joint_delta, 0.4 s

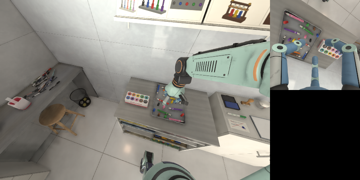R joints -18 7 116 -2 51 -70, 381 123 310, 0 0 -100, 0 100 0, 56, tips 0 -35 146, 31 18 146, -31 18 146. Torso joints 302. Base. Camera 43 233 787, 58 19 -79, 31 -95 0

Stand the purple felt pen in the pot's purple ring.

R501495504501499498501t500500500i500500500m500500500 B529527519
